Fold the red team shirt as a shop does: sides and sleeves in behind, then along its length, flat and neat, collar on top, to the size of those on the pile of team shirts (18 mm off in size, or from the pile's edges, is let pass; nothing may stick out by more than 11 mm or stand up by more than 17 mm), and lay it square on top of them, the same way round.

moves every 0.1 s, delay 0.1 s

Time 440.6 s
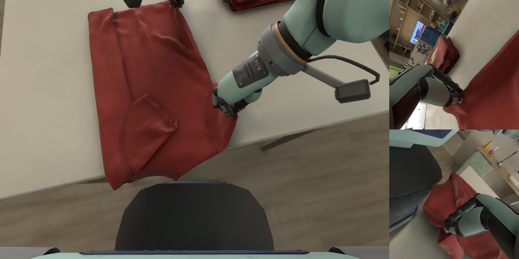C574 R517575281508600496403507477000t512531605i518542605m504541605e604508279 L489584357502597523408510463000t512468605i518457606m504457606e422509292 E500554

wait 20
R498498498 L499498498
R497496498500500499500 L498497498
R496494498 L497496498500500499500
R494493498500500499500 L496496498
R492492497 L495495498501500499500
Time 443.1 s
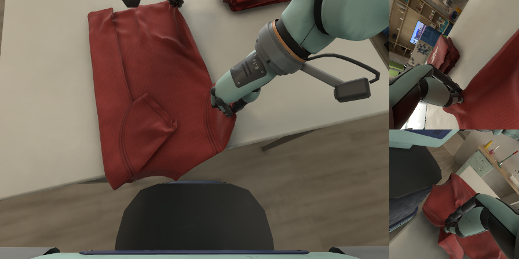C574 R516574281509600496403508477000t512531605i518542605m504541605e603507279 L489583356502597523408511463000t512468605i518457606m504457606e421509292 E500554

R490491496499501499500 L494495498501500498500
R489491496499501498500e486491505 L494495497
R488491497 L493495497501500498500
R488492497499500499500 L493494497501500498500
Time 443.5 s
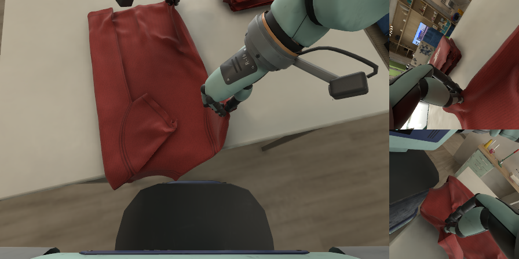C574 R511570279511599495403510477000t512531605i518542605m504541605e597503281 L486581356505597524408513463000t512468605i518457606m504457606e416509290 E500554

R488493496499501498500 L493494497
R488493496499501498500 L493495497500500499500
R487493496499501498500 L493495497501500498500
R487494497499501498500 L493495497501501498500
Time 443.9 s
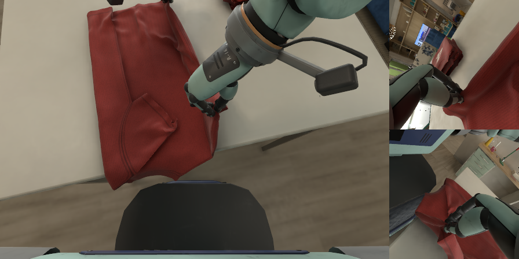C574 R507568278514599494403512478000t512531605i518542605m504541605e592500283 L483580355507597525408516463000t512468605i518457606m504457606e413509289 E500554

R487495497499501498500 L493495497501501498500
R487496496499501498500 L493496497
R487496496499501498500 L492496497500500499500
R488496496499501498500 L493496497501500498500
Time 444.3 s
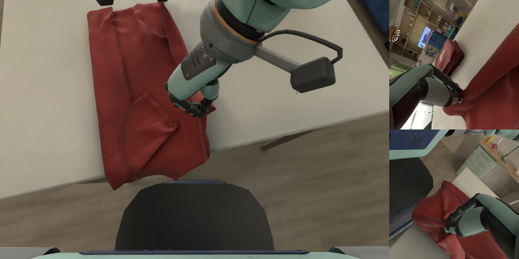C574 R501566277517598491403515479000t512531605i518542605m504541605e585498285 L480578354509596526409519464000t512468605i518457606m504457606e409510287 E500554

R488497496499500498500 L493497497
R487499497500500498500e482496504 L493498497501501498500
R487500497500501498500e480496503 L493499497
R487501496499501498500e481499504 L493499497501500498500
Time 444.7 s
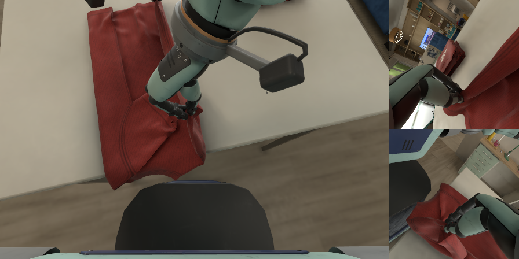C574 R496566276521597490404518479000t512531605i518542605m504541605e577496286 L477578354512596527409521465000t512468605i518457606m504457606e404512285 E500554

R488502496499501498500 L493500497501500498500
R488503497 L493500497
R487504496500500499500 L493501496501501498500
R488505496500501498500 L493501497
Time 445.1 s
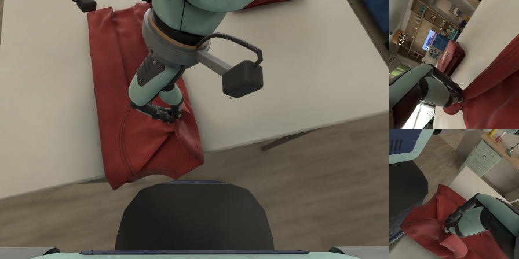C574 R489567275524596489404521480000t512531605i518542605m504541605e568494288 L473578353515595528409524466000t512468605i518457606m504457606e399515283 E500554

R488506496500501498500 L494501497501500498500
R488506497500501498500 L494501497501500498500
R488506496 L494501497501501498500
R489506496500500499500 L494502497
